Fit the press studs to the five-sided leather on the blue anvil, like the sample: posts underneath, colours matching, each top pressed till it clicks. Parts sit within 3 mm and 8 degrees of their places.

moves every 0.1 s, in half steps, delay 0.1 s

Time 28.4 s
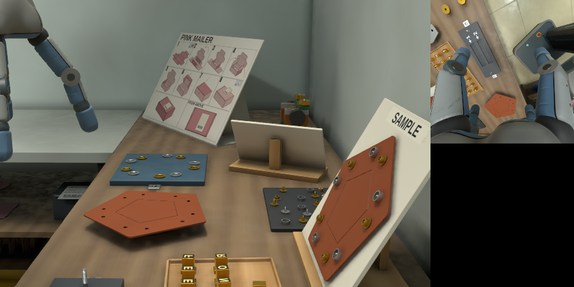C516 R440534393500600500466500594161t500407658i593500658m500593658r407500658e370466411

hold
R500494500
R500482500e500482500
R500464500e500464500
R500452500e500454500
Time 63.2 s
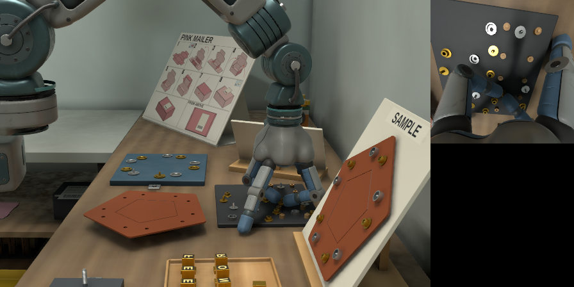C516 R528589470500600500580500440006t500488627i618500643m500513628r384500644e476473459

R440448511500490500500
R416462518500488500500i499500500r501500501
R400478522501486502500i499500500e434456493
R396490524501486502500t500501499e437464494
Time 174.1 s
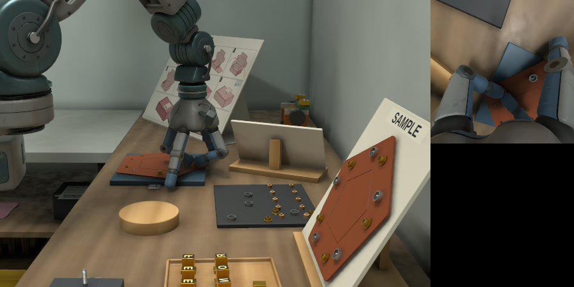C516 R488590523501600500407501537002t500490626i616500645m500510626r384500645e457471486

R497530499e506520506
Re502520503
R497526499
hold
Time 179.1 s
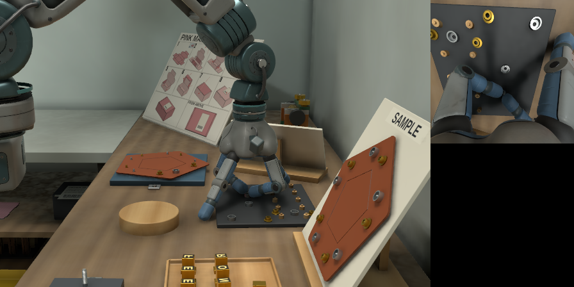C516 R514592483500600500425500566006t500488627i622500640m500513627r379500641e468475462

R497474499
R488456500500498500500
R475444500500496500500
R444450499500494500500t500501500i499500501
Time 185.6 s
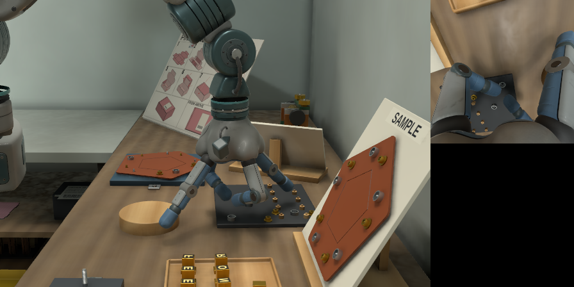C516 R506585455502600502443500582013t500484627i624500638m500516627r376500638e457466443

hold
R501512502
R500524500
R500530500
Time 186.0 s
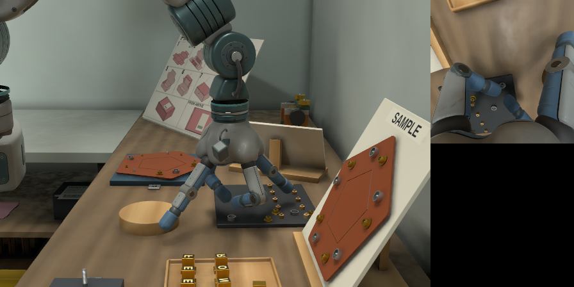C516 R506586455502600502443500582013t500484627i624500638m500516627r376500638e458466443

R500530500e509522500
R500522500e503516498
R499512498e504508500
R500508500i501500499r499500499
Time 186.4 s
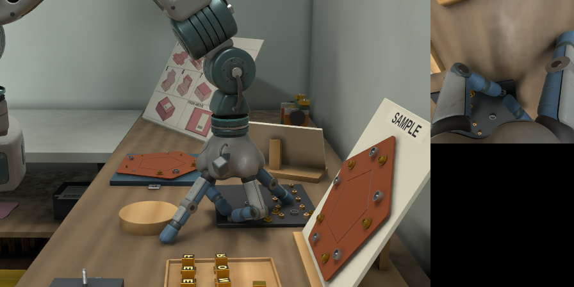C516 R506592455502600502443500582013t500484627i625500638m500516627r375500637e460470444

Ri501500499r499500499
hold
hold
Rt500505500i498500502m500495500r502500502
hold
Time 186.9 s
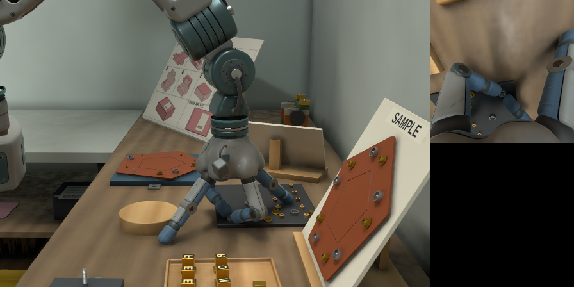C516 R506592455503600502443500582013t500484627i626500636m500516627r374500636e461470444

Rt500505500
Rt500500499m500500499
Rt500500499i496500503m500499499r503500503
Ri495500504r504500504
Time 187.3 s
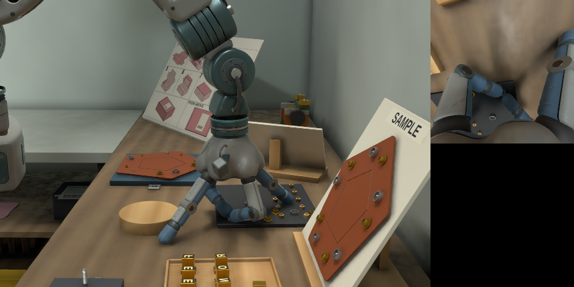C516 R506592455503600502443500582007t500487627i626500636m500513627r375500637e461470444

Rt500501500i494500505r505500504
R500504500i495500505r505500505
hold
R500502500r506500506
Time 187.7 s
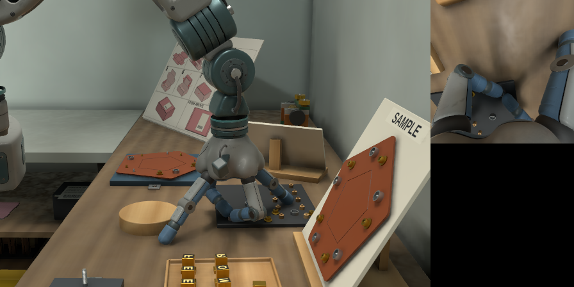C516 R506592455503600502443500582006t500488627i626500636m500513627r375500637e460470444

R500494500i494500506r506500505
R498484501m500499499
R497466502
R494450506500502500500
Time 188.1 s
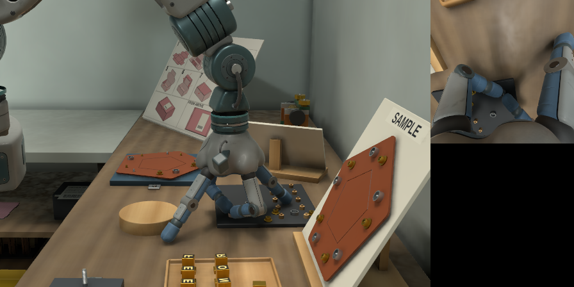C516 R505588456502600502443500582006t500488627i620500641m500513627r380500642e458468443

R487436517500508500500
R476432527500516500500
R467438539498526501500
R460450548499534503500
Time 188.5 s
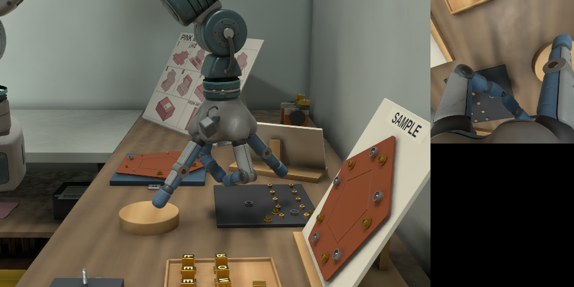C516 R501574461503600501453500588006t500488628i620500642m500513627r380500642e449459444

R454466556501536502500
R449480561501536502500
R448490562499536503500
R449498563499536503500
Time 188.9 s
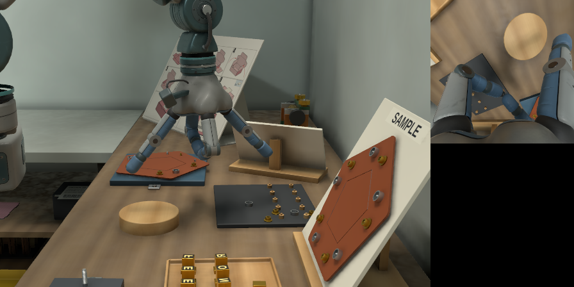C516 R492569472503600501474500597006t500488628i620500642m500513627r380500642e443455448

R447506564501536502500
R447510564501536502500
R446512563501536502500e487504526
R448514562501536502500e492508530
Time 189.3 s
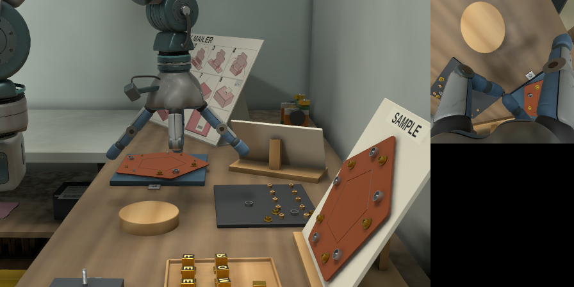C516 R479571487502600499504500600006t500488627i620500642m500513627r380500642e439454455

R448516562501536502500
R448518562501536502500
R448520562501536502500
R448522562501536502500
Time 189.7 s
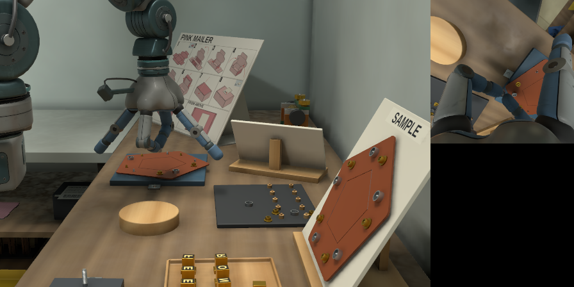C516 R469574498501600499528500596006t500488627i620500642m500513627r380500642e438454461

R449526561501536502500
R452530557503534501500
R459532546503528501500
R470532533501522502500
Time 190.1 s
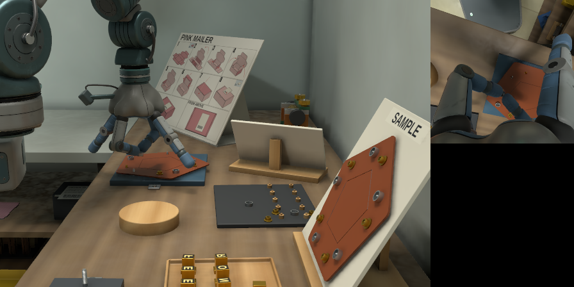C516 R458581512501600499553500585006t500488627i620500642m500513627r380500642e438457474

R486526520501512502500
R495520507
hold
R500504500
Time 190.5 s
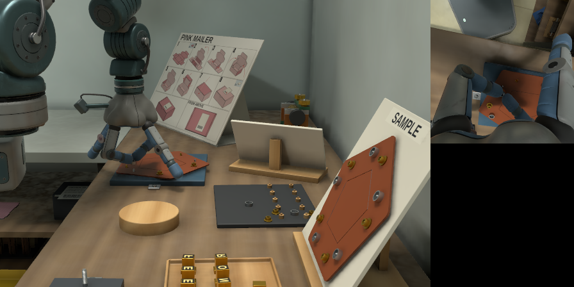C516 R456585514500600500558500582006t500488627i620500642m500513627r381500642e439459478

hold
hold
R502506499
R501514497
R502516499
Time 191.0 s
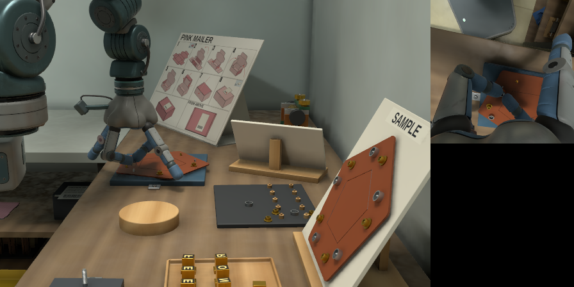C516 R456586514500600500557500582006t500488627i620500642m500513627r381500642e440460480

R500516500
R500518500
R500520500
R500524500
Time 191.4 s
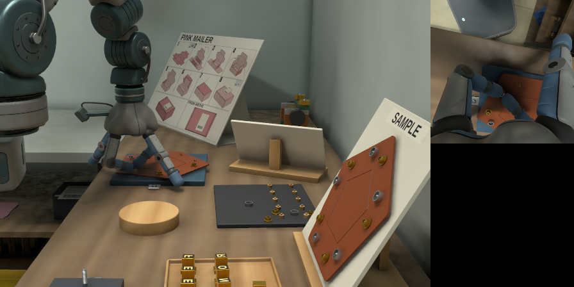C516 R456590514500600500557500582006t500488627i620500642m500513626r381500642e441462482

R500528500t500501500m500499502
R502526499
hold
hold
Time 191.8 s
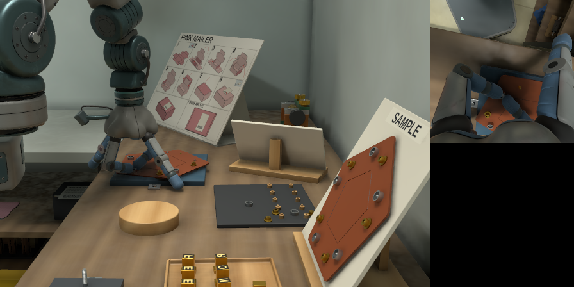C516 R456591514500600500557499582007t500487624i620500642m500513623r381500642e441463482

R501504497t500501502m500499502
R501488497t500500501m500500501
R501476497t500499499m500500499
R504466495
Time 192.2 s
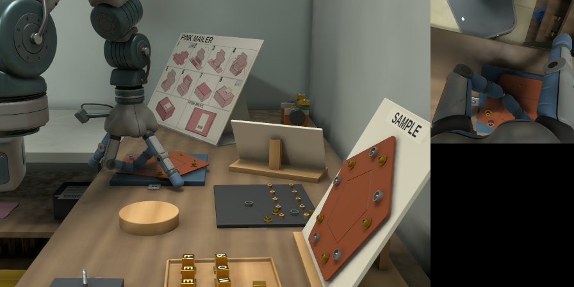C516 R456589514500600500557500582007t500488625i620500642m500513625r381500642e440462481

R518460483500494500500t500498500i501500499m500501500r499500499
R538460465500488500500t500498502i503500498m500502502r497500497e498482448
R561466445500480500500t500498503i503500497m500503503r496500497e505488440
R576476432500474500500i503500497
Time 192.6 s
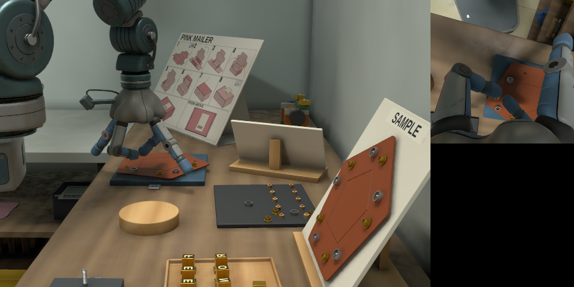C516 R464580507500600500550500587011t500485626i622500640m500514625r378500640e440457470

R583488423500472500500t500499502m500502502r498500498
R585496422500472500500t500499501
R584498421499472498500i501500499r499500499
R585500422499472498500
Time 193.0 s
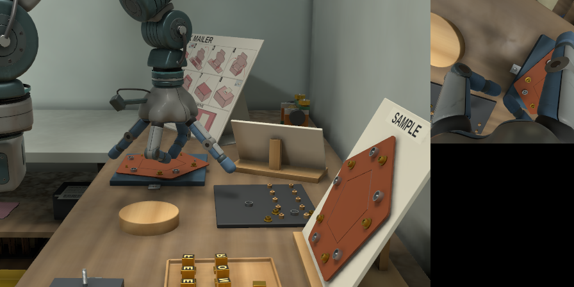C516 R481578491500600501531499595013t500484627i624500639m500516627r377500639e446458461

R585500422497474499500
R585500422497474499500
R583500423499472498500
R583502423500472500500
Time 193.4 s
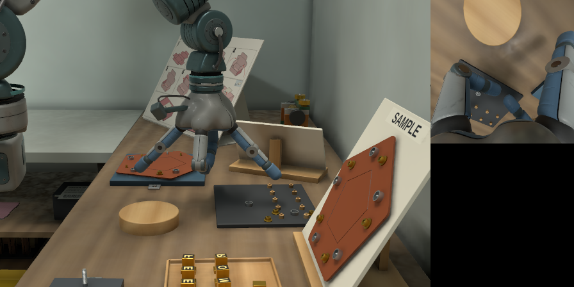C516 R499578474500600500511500599014t500484628i624500638m500516627r376500638e454461453

R583506423500472500500e538532462
R581510424499472498500
R569514436499472498500
R555518451499474498500
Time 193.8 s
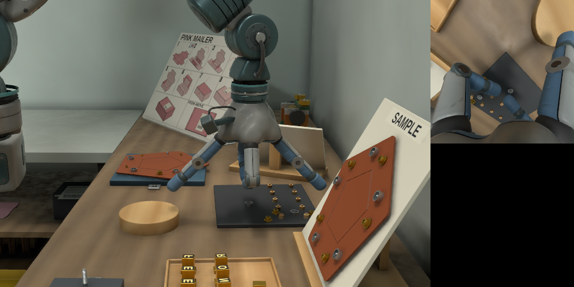C516 R516580458499600500490500600014t500484628i624500638m500516627r376500638e463468446

R533522472499478498500
R515520487501484497500
R505514497499490498500
hold
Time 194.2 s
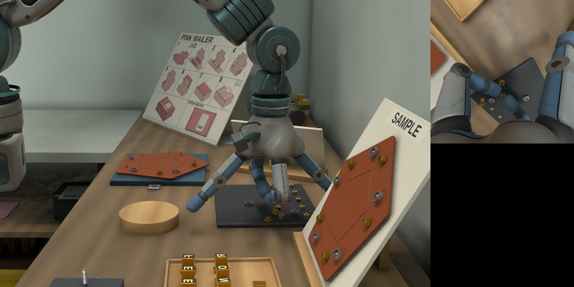C516 R521584454499600500478500597014t500484628i624500638m500516627r376500638e467472444

hold
hold
R498510501
R501522502
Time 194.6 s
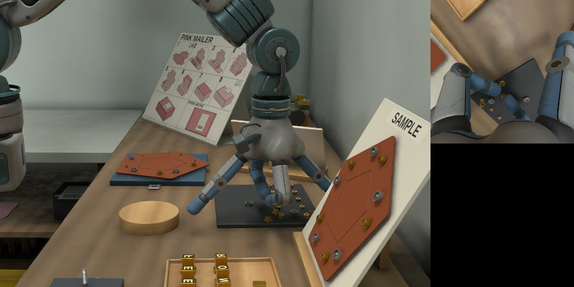C516 R520585454500600500478500597014t500484628i624500638m500516627r376500638e467473445

R501530502
R501530502
R500524500
R500514500
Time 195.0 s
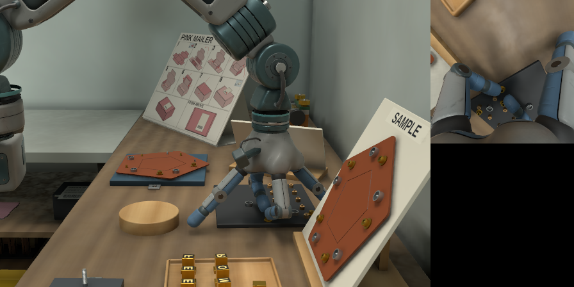C516 R521591454500600500478500597014t500484628i624500638m500516627r376500638e470476446

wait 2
R500500500
hold
Rt500505500m500495500
hold
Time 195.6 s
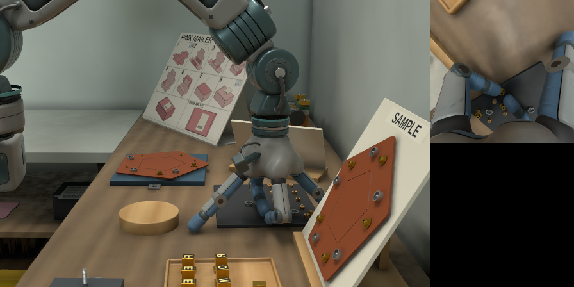C516 R521592454500600500478500597012t500485628i624500638m500516627r376500638e470476446

Rt500505500
Rt500505500m500495500
Rt500505500m500495500
Rt500500499m500500499
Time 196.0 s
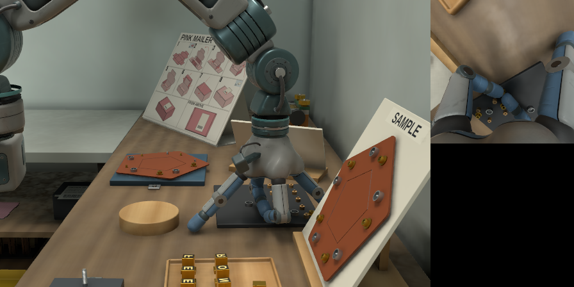C516 R521592454500600500478500597002t500490628i624500638m500511627r376500638e470476446

Rt500500498i498500502m500499498r502500501
Ri497500503r503500502
Rt500501500m500498500r504500503
Ri497500502r504500504
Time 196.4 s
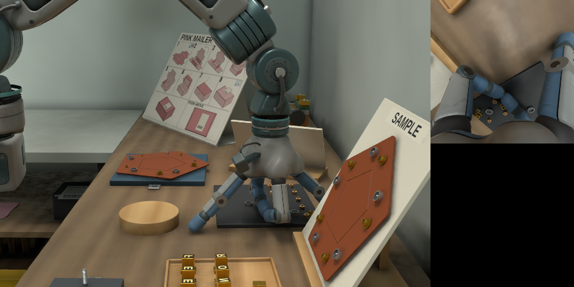C516 R521592454500600500478500597002t500490627i622500640m500511627r378500640e470476446

Ri498500502r503500503
R500500500i498500502m500499499r504500503
R500490500i495500504r503500502
R498474501i498500502r502500501
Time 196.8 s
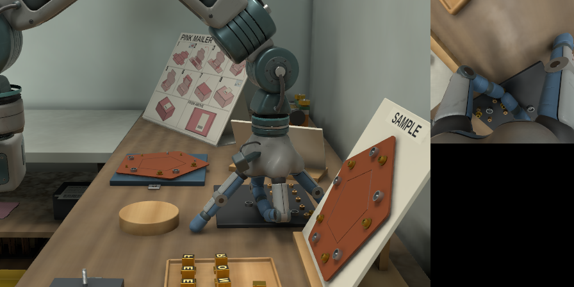C516 R521591454500600500478500597001t500490628i620500642m500510628r382500643e469475445

R492452507r503500502
R484434516500502500500i499500501
R470428536500508500500i500500499
R454430556500514500500
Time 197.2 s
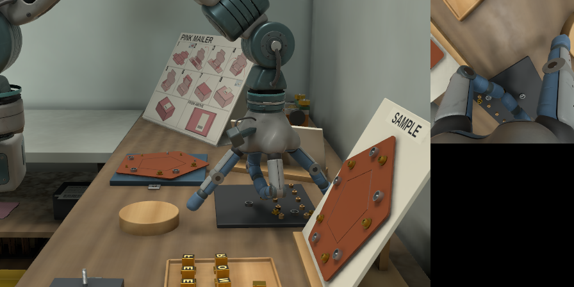C516 R517578458500600500480500598001t500490628i618500644m500510627r384500644e462467446

R443444574500522500500
R439460583501530502500i498500502m500498499e452470525
R441478591501532502500i499500501
R448490596501532502500
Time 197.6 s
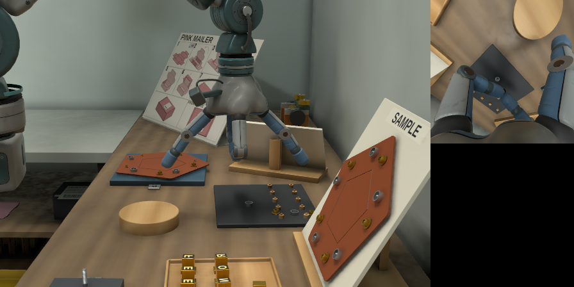C516 R505569475501600500500500600001t500490628i617500644m500510628r384500645e452460452

R455500603501532502500i498500501
R458508604501532502500
R458512604500532500500
R462514604500532500500
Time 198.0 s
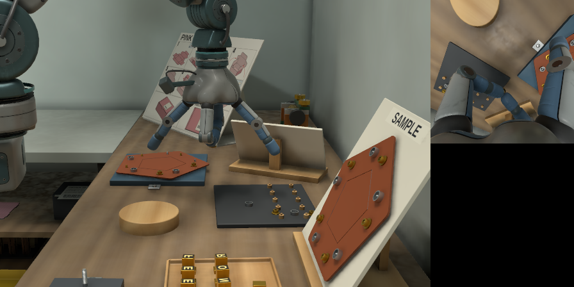C516 R496570497500600500524500597001t500490628i615500645m500510628r384500645e451459464

R462518604503532501500
R464518603503532501500
R464518603500534500500e501520566
R465520605500534500500e503526570
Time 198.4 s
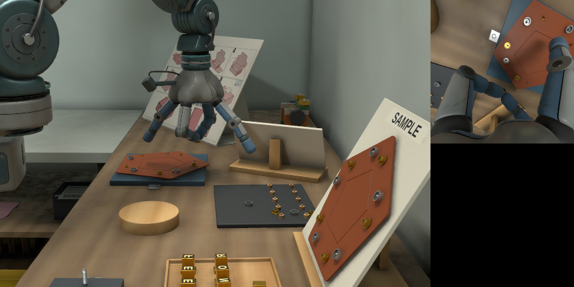C516 R488574519500600499546500589001t500490628i615500645m500510628r384500645e451462478

R464526603502532499500
R465530598503530501500
R471534583503526501500
R478534563502520499500
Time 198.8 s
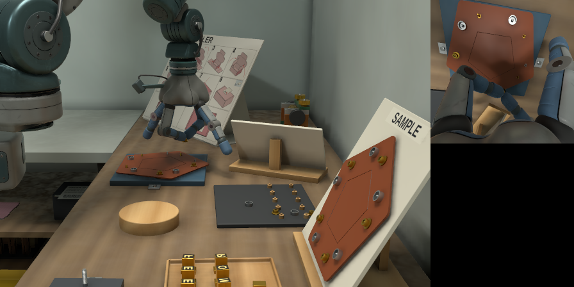C516 R481579538500600500563500578001t500490628i615500645m500510628r384500645e452466490

R487530535
R494524515500504500500
hold
R502504499
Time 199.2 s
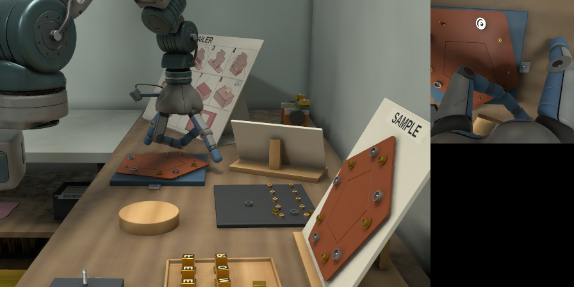C516 R479585544500600499569500573001t500490628i615500645m500510628r384500645e453471499

hold
hold
R500508500
R499514498
R500516500
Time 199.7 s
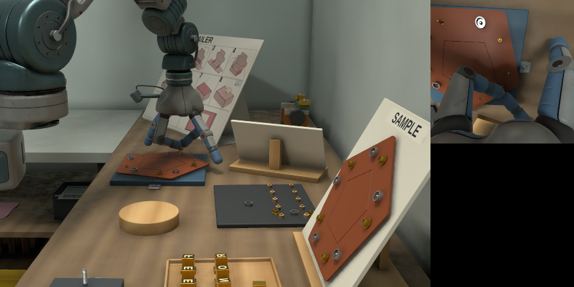C516 R479586544500600500569500573001t500490628i615500645m500510628r384500645e453472499

R500516500
R500518500
R500520500
R499528498500498500500
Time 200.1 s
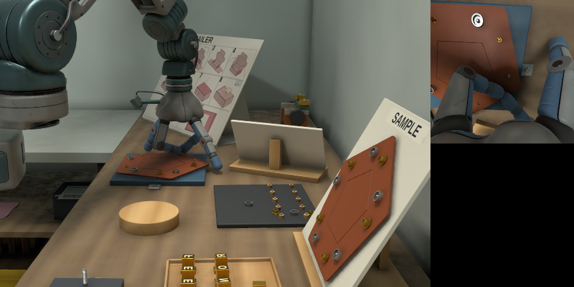C516 R479589544500600500569500573001t500490627i615500645m500510627r384500645e454473500

R499532498
R501530497
hold
hold
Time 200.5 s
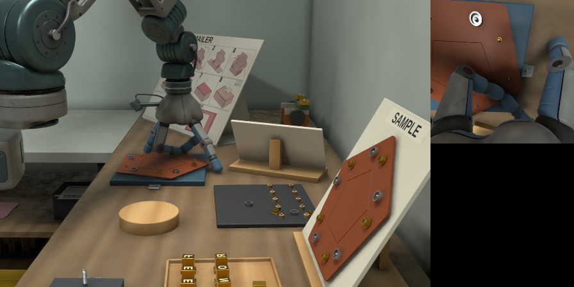C516 R479590544501600501568499573002t500490624i615500645m500511624r384500645e454473501

hold
hold
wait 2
R501508497t500501502m500499502
R501492497t500500501m500500501
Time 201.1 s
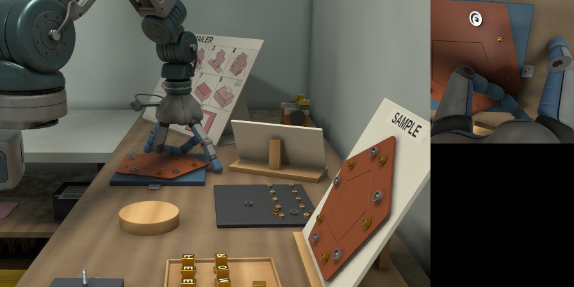C516 R479590544501600501568499573002t500490625i615500645m500511624r384500645e454473501

R501478497t500499499m500501499
R502468495t500497498m500503498
R504460479500502500500t500496500i502500498m500503500r498500498
R509456458t500496502i505500496m500503502r495500496
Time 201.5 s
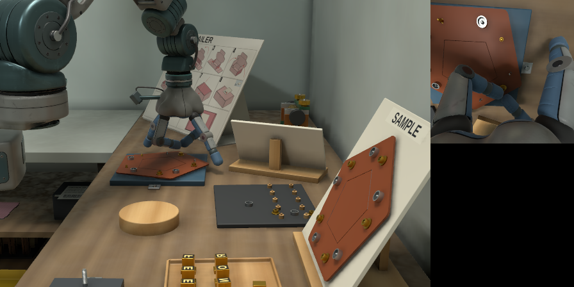C516 R480584543501600500568500573007t500488624i616500645m500513624r384500644e452469497

R512464427500504500500t500497503i505500496r494500496e490474434
R516476406500504500500t500498502m500502502r494500496
R521488394501504502500i503500498r496500497
R525496394501504502500t500499501
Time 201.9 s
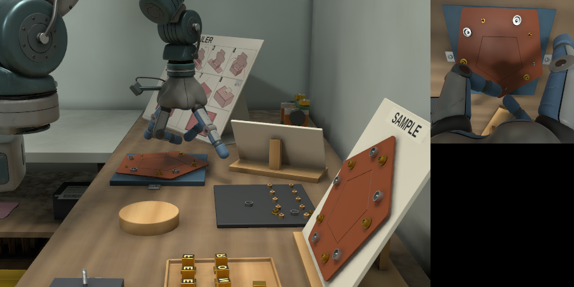C516 R483578524501600501570499571012t500485627i620500641m500515626r377500639e451464482

R532502394498506501500i502500498m500501501r499500499
R539500398497506499500i503500498
R545500401498506501500
R552500404
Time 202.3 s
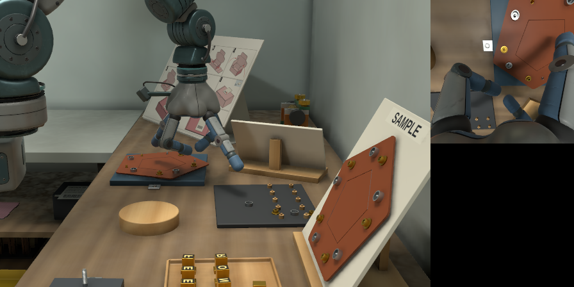C516 R490578502500600500573500568013t500484628i624500638m500516627r376500639e452461469

R561502408500504500500
R565502413499506498500
R566504414e527518457
R567508419500504500500e528524456
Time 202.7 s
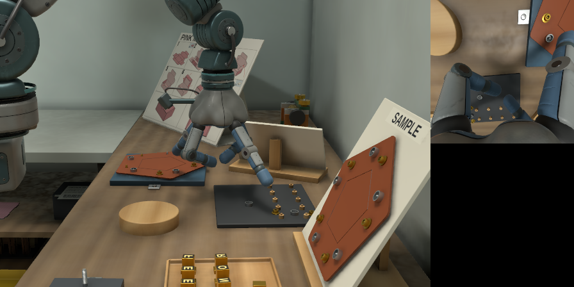C516 R504579483500600500575500566013t500484628i624500638m500516627r376500639e458463459

R557514431500506500500
R546520447
R527522471499504498500
R511522487499504498500
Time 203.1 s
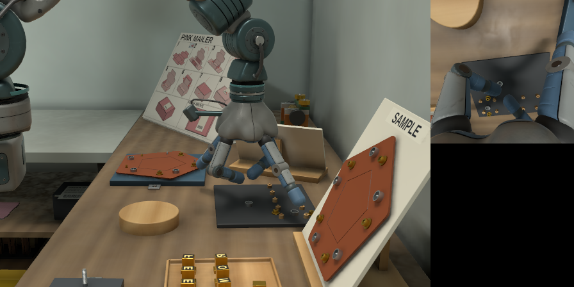C516 R513582472500600501577500564013t500484628i624500638m500516627r376500639e463467454

R503514496
hold
hold
hold
R498512501
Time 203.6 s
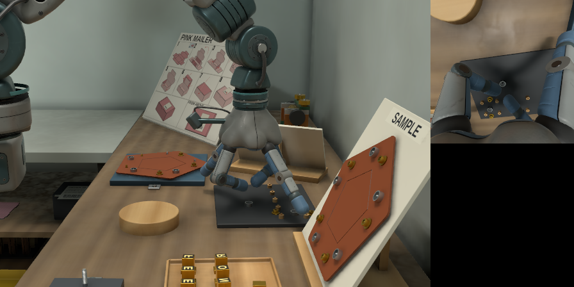C516 R514584471500600500578500563013t500484628i624500638m500516627r376500639e464469454

R497524499
R497530499
R500530500
R500524500
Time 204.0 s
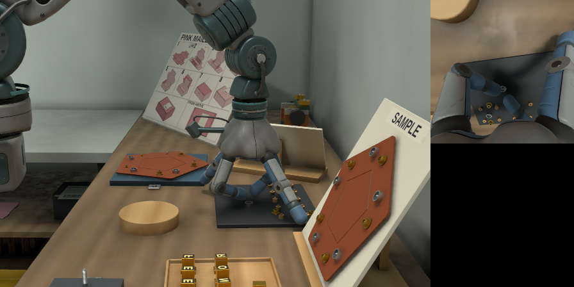C516 R513589471500600500578500563013t500484628i624500638m500516627r376500639e466471455

R500514500
hold
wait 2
Rt500505500m500495500
hold
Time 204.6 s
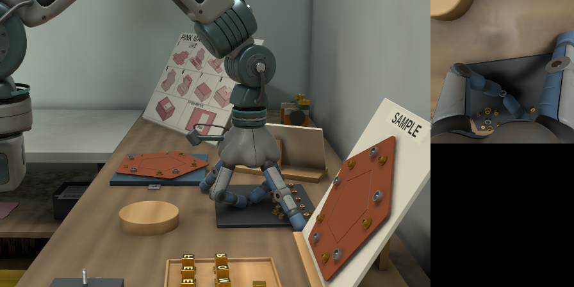C516 R513592471500600500578500563013t500484628i624500638m500516627r376500639e468473455

Rt500505500
Rt500500499m500499500
Rt500500498i498500502m500499498r501500501
Rt500500499i497500503r502500502
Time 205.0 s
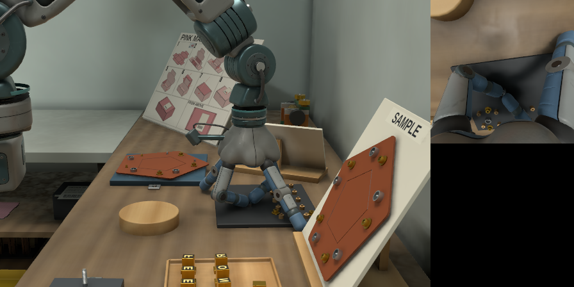C516 R513592471500600500578500563006t500488628i624500638m500513628r376500639e468473455

Rt500501500i496500503m500498499r503500503
Ri497500503
Rr502500502
Ri495500504
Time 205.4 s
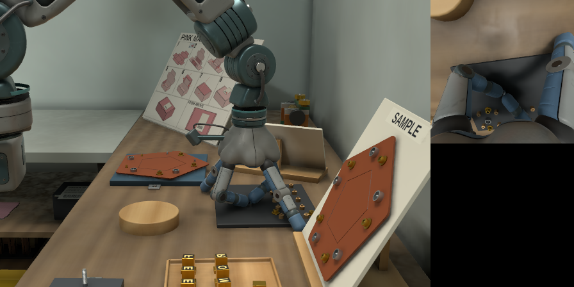C516 R513592471500600500578500563006t500488627i622500640m500513627r378500640e468473455

Ri497500502
R500494500
R500482500i495500504m500498498r502500501
R492466507500498500500
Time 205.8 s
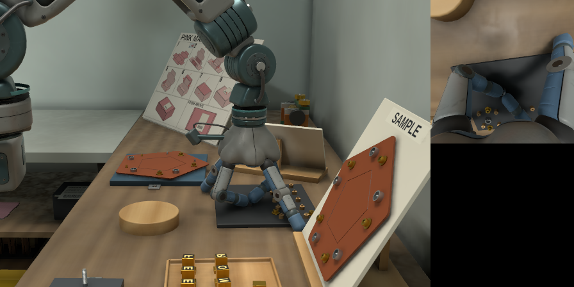C516 R513591471500600500578500563006t500488628i620500642m500513628r379500641e467472455

R481452520500492500500
R464452539500484500500r503500503
R443460557498480501500
R428474573498478501500
